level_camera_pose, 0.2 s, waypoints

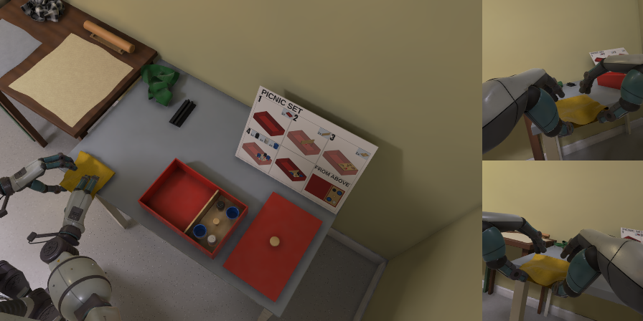R -522 1254 504, -11 70 70, 43 -60 67, 67, tips 21 14 153, 30 101 154, 6 102 155. L -596 1253 553, 68 71 17, -45 59 -67, 68, tips 21 -14 153, 30 -102 154, 6 -102 154. Base. Camera 1287, 1 90 45, 100 -1 0
R369814376489570570543440567067t500500500i500500500m500500500 L351813388568571517455559433068t500500500i500500500m500500500 B500500500

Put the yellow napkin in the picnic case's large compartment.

R369812374489570570543440567067m500500499 L349812387569571517455559433068
